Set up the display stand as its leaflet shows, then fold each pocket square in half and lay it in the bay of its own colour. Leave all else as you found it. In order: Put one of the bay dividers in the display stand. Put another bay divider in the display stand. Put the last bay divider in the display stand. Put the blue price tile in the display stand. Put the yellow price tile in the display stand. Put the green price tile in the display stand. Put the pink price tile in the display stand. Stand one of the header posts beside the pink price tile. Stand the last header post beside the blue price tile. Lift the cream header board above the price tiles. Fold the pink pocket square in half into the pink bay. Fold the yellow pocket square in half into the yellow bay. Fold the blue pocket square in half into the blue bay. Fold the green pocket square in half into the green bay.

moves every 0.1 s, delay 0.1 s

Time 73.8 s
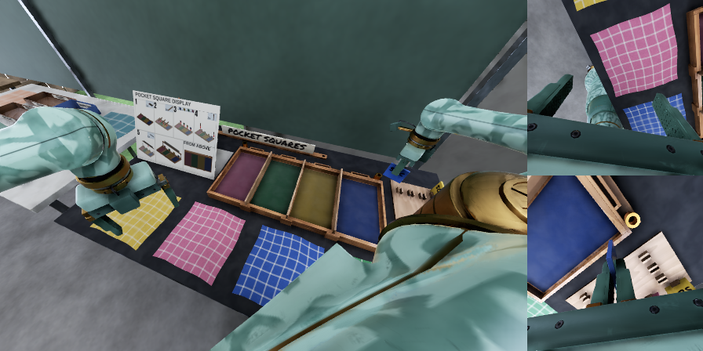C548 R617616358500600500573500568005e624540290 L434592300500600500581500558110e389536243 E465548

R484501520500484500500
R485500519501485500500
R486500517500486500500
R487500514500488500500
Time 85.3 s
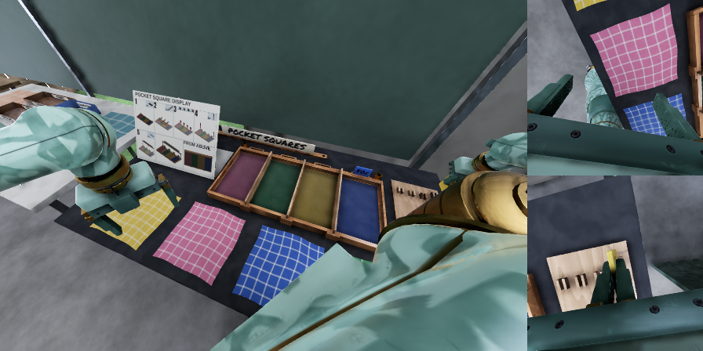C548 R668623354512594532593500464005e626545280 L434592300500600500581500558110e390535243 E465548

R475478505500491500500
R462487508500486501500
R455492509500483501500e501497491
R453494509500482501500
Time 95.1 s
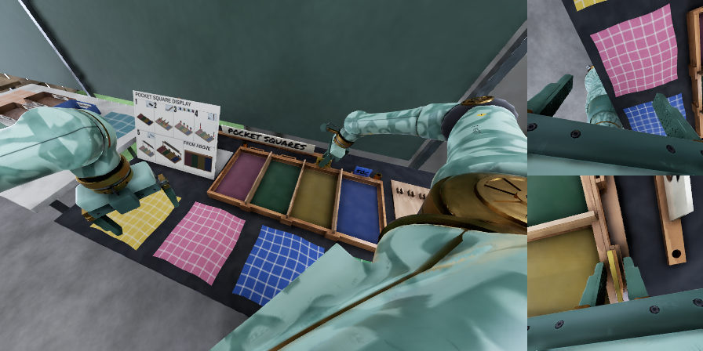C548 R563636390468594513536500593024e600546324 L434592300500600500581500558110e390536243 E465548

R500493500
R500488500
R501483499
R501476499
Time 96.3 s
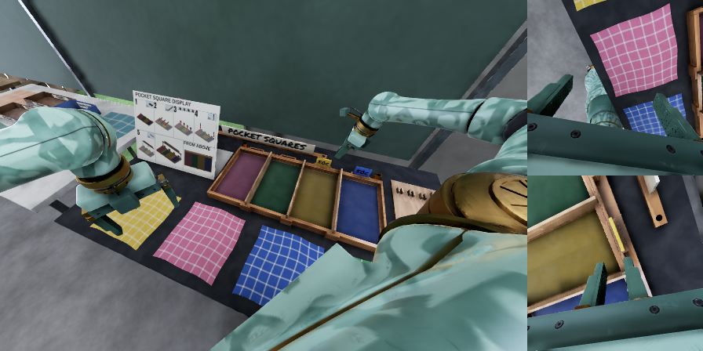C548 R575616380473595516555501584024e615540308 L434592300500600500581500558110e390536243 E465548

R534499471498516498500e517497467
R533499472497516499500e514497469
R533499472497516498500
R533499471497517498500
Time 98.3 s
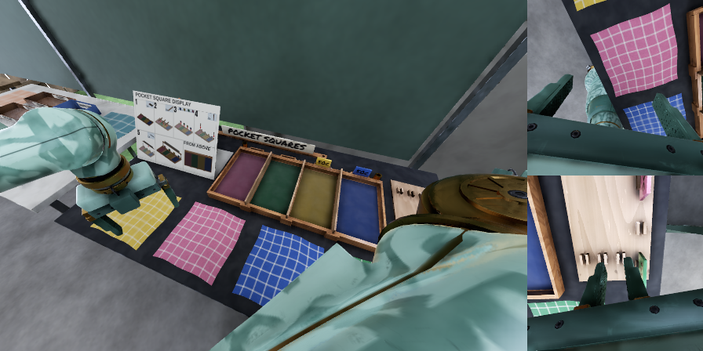C548 R639618308503599515598501478024e623517248 L434592300500600500581500558110e390536243 E465548

R513507476499509500500e498490504
R509509484499505500500e500497505
R504510491e501501505
R502509496500501500500e502501507
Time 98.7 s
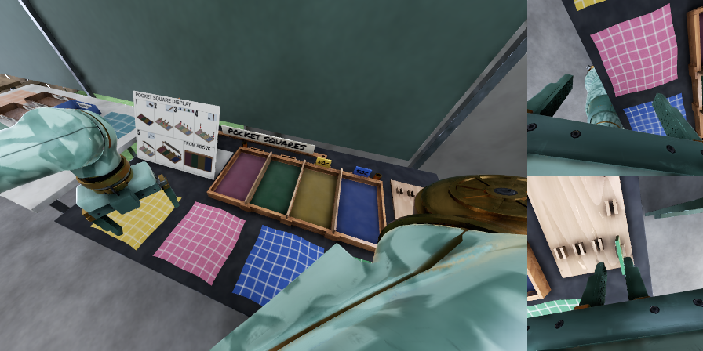C548 R645621298504599513594500465024e621512249 L434592300500600500581500558110e389536243 E465548

R501506498e502500507
R500503500
hold
hold
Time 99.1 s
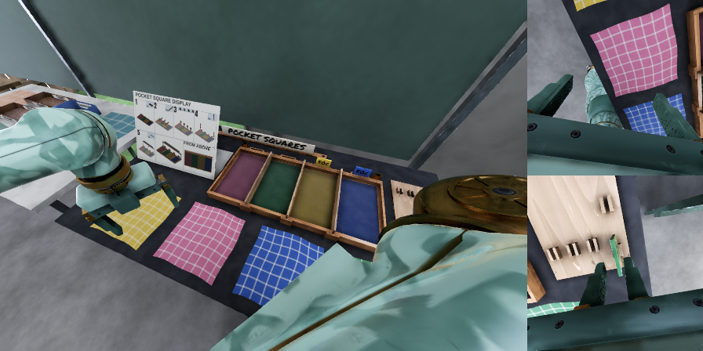C548 R646625296505599513593500464024e622513251 L434593300500600500581500558110e389536243 E465548

hold
R501506501e502502509
R503514503e504506516
R504519504
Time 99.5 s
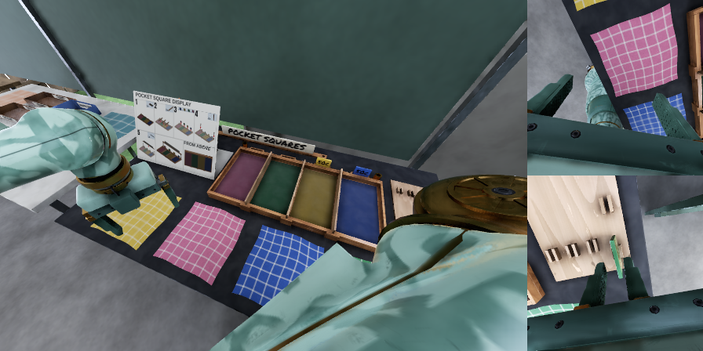C548 R646626297505599513593500464024e623513253 L434593300500600500581500558110e390536243 E465548

R502521503
R501520501
R500516500
R500509500
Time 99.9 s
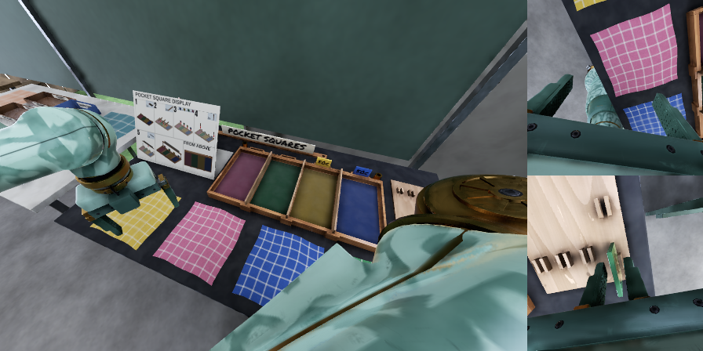C548 R647635298504599513593501464024e625519258 L434592300500600500581500558110e389536243 E465548

hold
hold
hold
R500500500500500500476
hold
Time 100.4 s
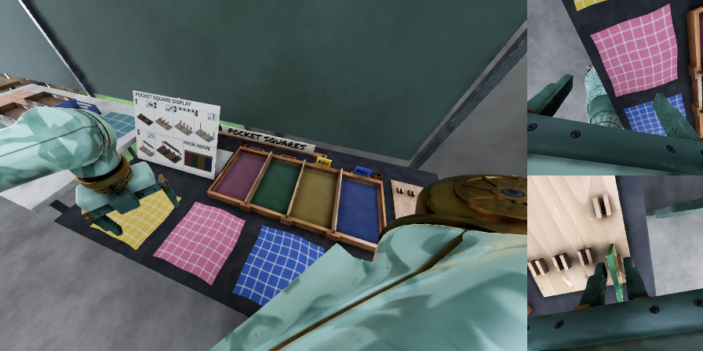C548 R647637298505599513593500464024e626521259 L434592300500600500581500558110e390536243 E465548

hold
R500499499
hold
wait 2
R500497500
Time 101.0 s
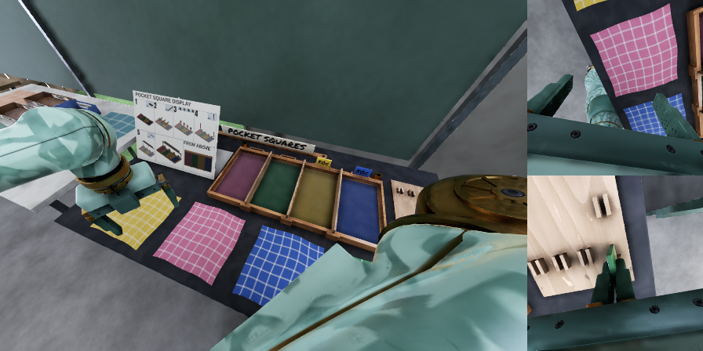C548 R647637298505599513593500464005e626521259 L434592300500600500581500558110e390536243 E465548

R500493500
R500488500
R500482499
R500475499
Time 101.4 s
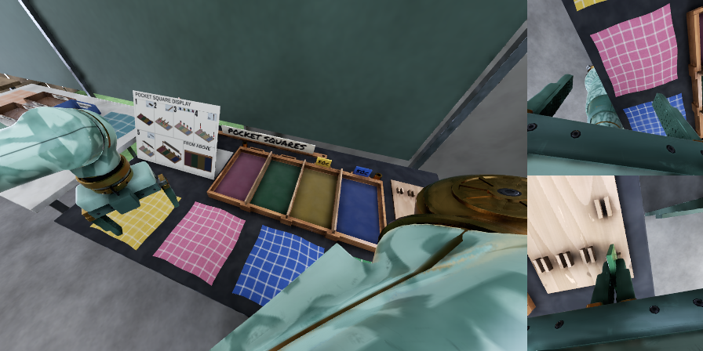C548 R647634298505599513593500464005e625519258 L434592300500600500581500558110e389536243 E465548

R499470500
R496469504500498500500
R491470510500496500500e490475505
R480480521500491500500e493478518
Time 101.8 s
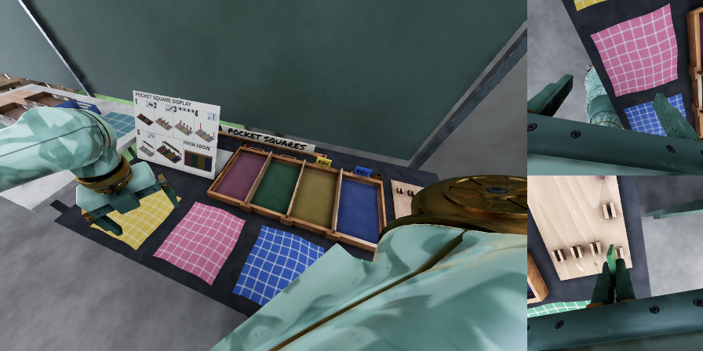C548 R646620299505599513594500466005e622510254 L434592300500600500581500558110e390536243 E465548

R470491532500486500500e496487525
R465496537500484501500e498493529
R464496537500484501500e497495529
R465496537501485500500e497496528
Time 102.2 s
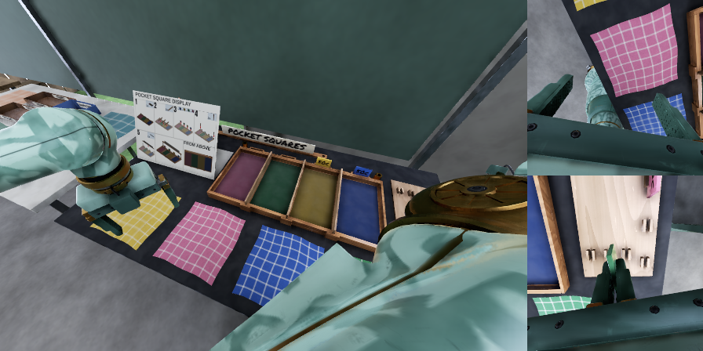C548 R633616313502599513599500486005e619503264 L434592300500600500581500558110e389536243 E465548

R465497537501485500500
R465496537501484500500
R464496537501484500500
R465497537500484500500
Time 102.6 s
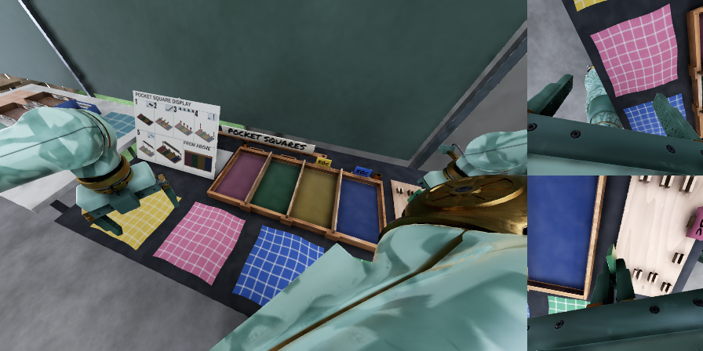C548 R617614329499599514600499510005e617502277 L434592300500600500581500558110e390536243 E465548

R464497537500484501500
R463498535501485501500
R462499534501486500500
R462499533501486500500
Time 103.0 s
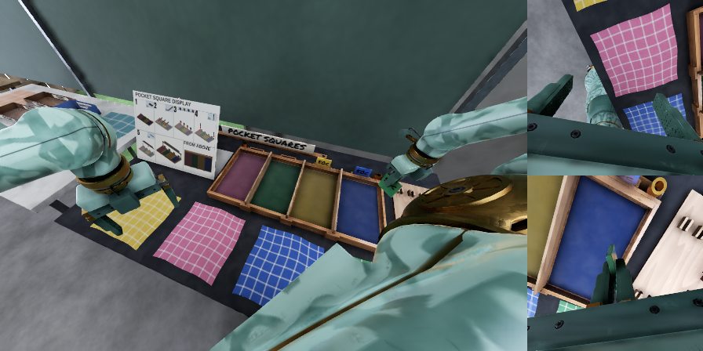C548 R600614345495599513594500533005e617506289 L434592300500600500581500558110e389536243 E465548

R461500533501485500500
R461500533500485500500
R461500534500486500500
R460500534501486500500
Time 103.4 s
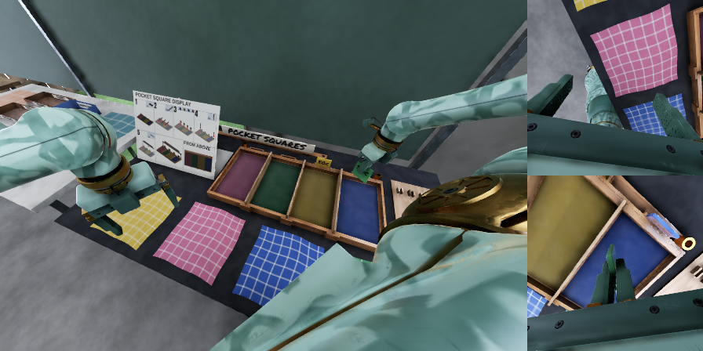C548 R583614360493599511584500553005e615515301 L434592300500600500581500558110e390536243 E465548

R461500533501486500500
R461500533501485500500
R460500534501485500500
R460500534501485500500
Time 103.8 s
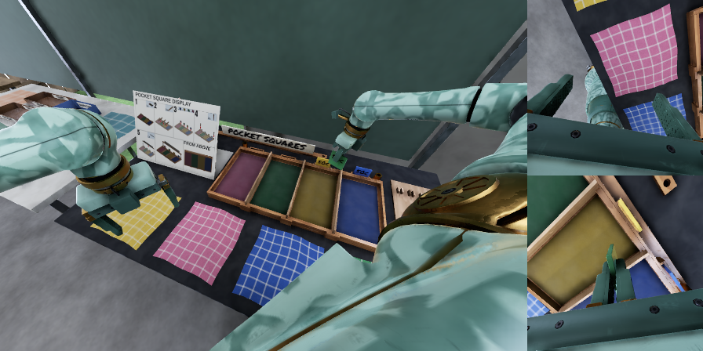C548 R568614373490599509573501569005e612534312 L434592300500600500581500558110e390536243 E465548

R460500533501485500500e468550527
R460499533501486500500e460540528
R460498534501486499500
R462499532501486499500
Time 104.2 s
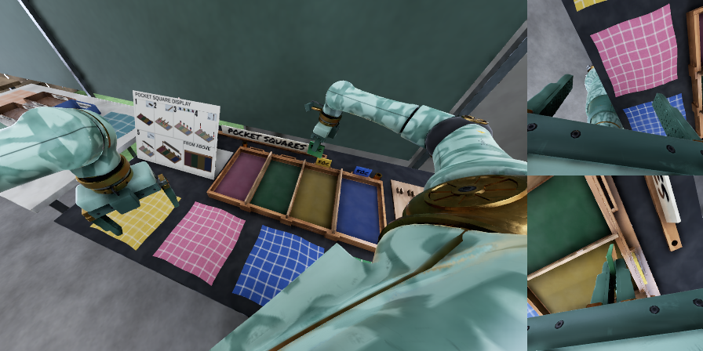C548 R548614389487599506553501585005e598556324 L434592300500600500581500558110e389536243 E465548

R465500529502487499500
R469503523502490500500
R474506518501493500500
R481508512
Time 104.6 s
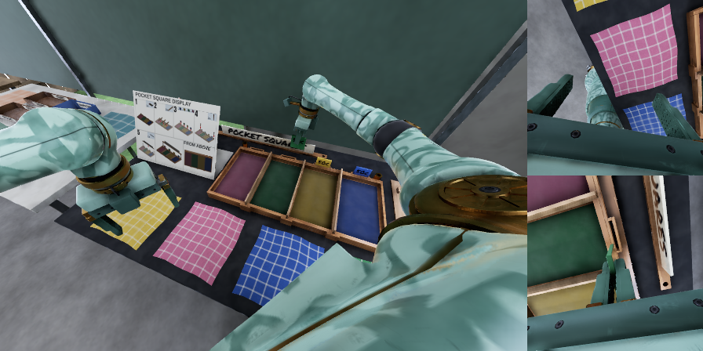C548 R535615399487599505539501592005e577564334 L434592300500600500581500558110e390536243 E465548

R485508508
R490506505
R494504503
hold
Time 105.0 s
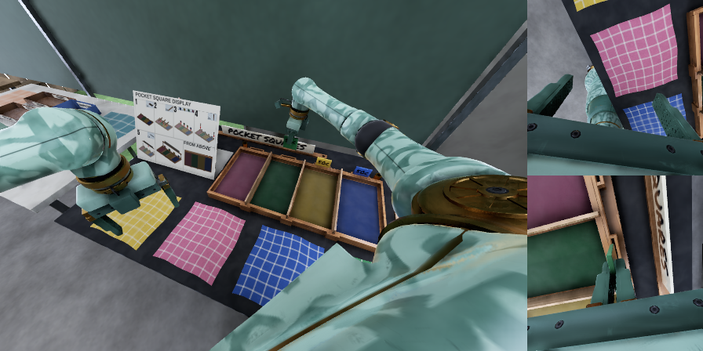C548 R527619404487599504536501593005e567565336 L434592300500600500581500558110e390536243 E465548

hold
hold
hold
R500505500
R500511500
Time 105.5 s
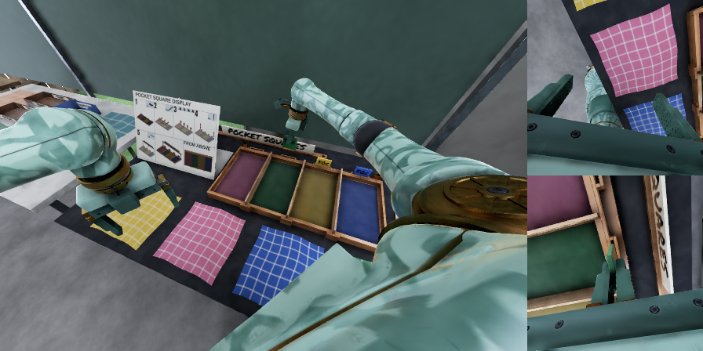C548 R527620404487599505536500593005e566565337 L434592300500600500581500558110e390536243 E465548

R500516500
R500517499
R500516499
R500513499
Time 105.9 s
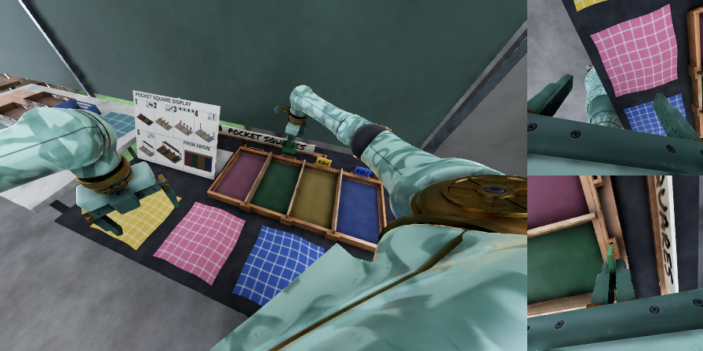C548 R527626404487599505537500593005e565567336 L434592300500600500581500558110e390536243 E465548

R500507500
hold
hold
hold
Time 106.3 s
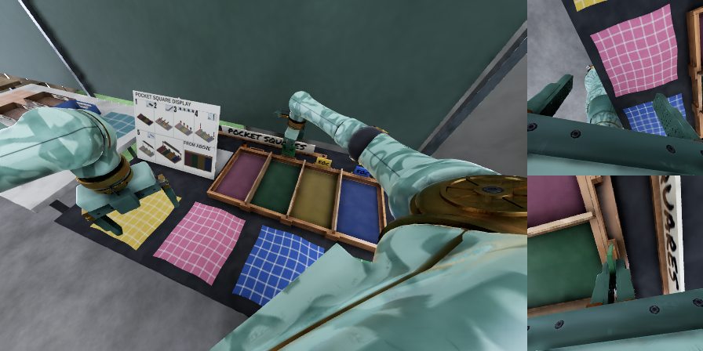C548 R527630404487599505536500593005e564569336 L434592300500600500581500558110e390536243 E465548

R501500497
R502501495
R502501496
R501501498
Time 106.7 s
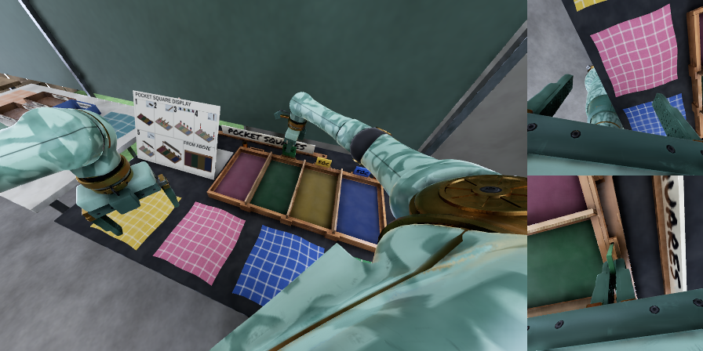C548 R527630403487599505537500593005e565569335 L434592300500600500581500558110e390536243 E465548

hold
hold
R500499500
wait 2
R500501500
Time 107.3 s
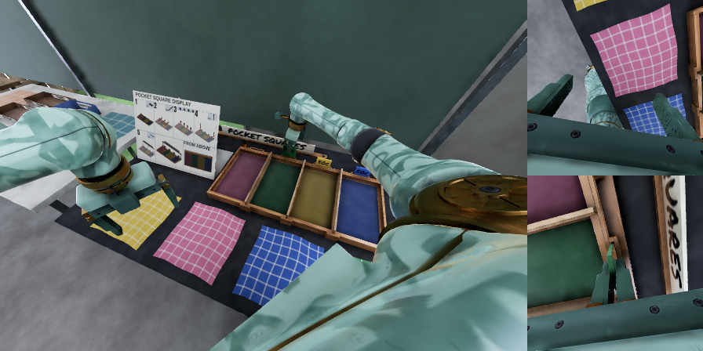C548 R528630403487599505537500593005e565569335 L434592300500600500581500558110e390536243 E465548

R500503500
R500504499
R500504499
R500504500
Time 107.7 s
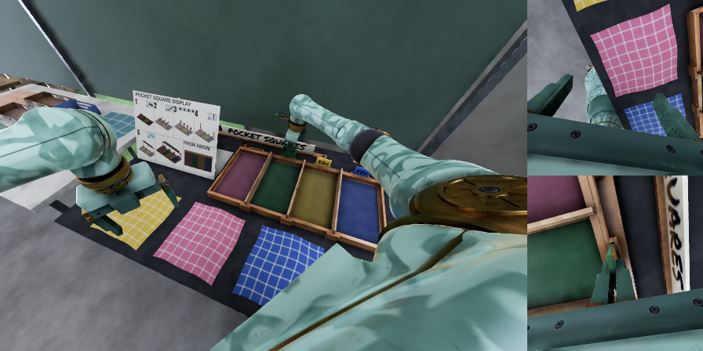C548 R528632403487599505537500593005e565570335 L434592300500600500581500558110e390536243 E465548

R500505500
R500500500
hold
hold
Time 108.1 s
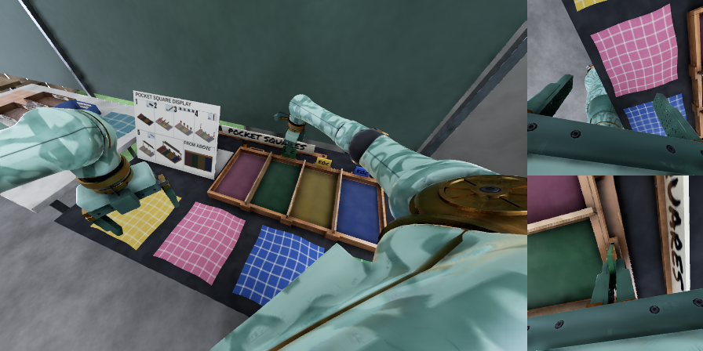C548 R527632403488599505536500593005e564570335 L434593300500600500581500558110e390536243 E465548

hold
hold
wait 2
R501500499
hold
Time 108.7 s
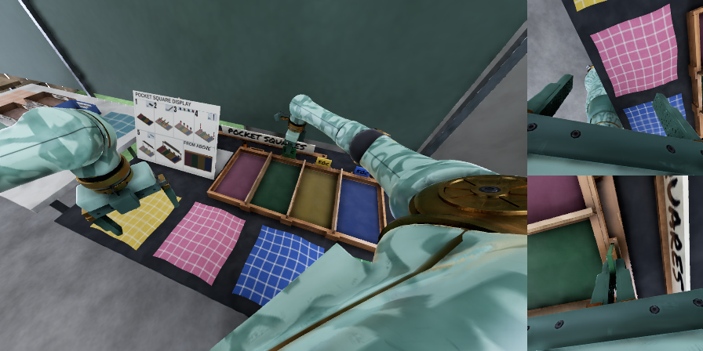C548 R527632403487599505537500593005e565570335 L434592300500600500581500558110e390536243 E465548

hold
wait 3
R500500500
hold
R499500500
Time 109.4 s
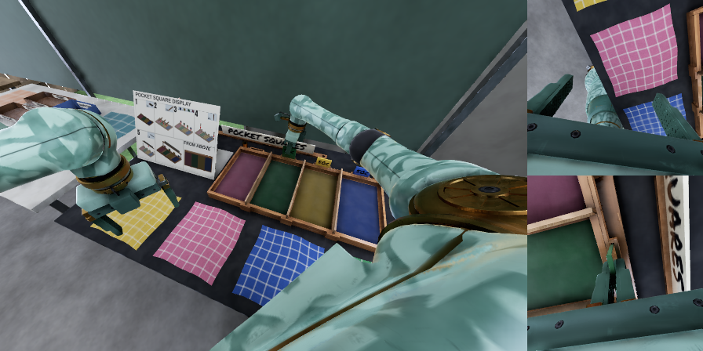C548 R527632403487599505537500593005e565570335 L434592300500600500581500558110e390536243 E465548

R499502500
R500503499
R500504499
R500504500
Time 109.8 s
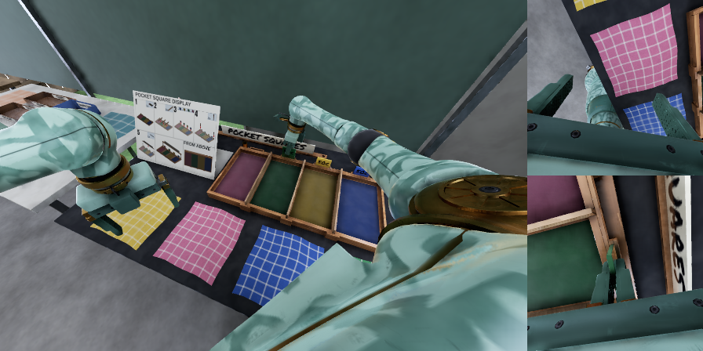C548 R527633403487599505537500593005e564570335 L434592300500600500581500558110e390536243 E465548

R500504500
R500504500
R500504499
R500504499
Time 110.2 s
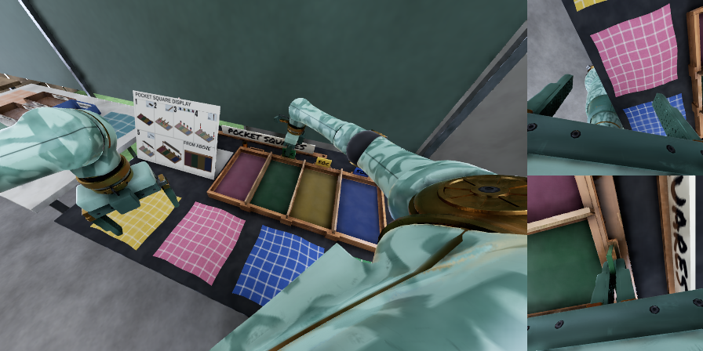C548 R527635403487599505537500593005e563571335 L434592300500600500581500558110e390536243 E465548

R500505499
R500505500
R500499500
hold
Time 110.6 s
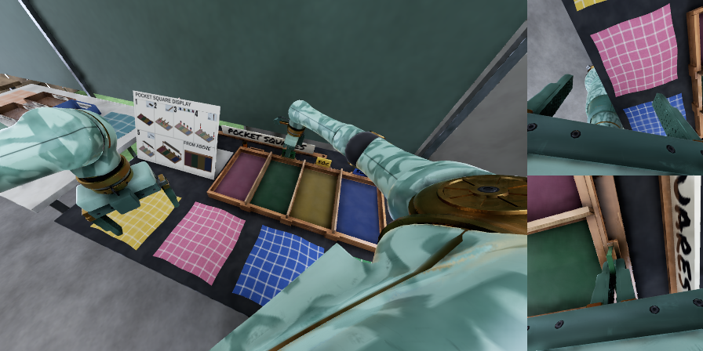C548 R527637403487599505536500593005e562572335 L434592300500600500581500558110e390536243 E465548

hold
hold
hold
hold
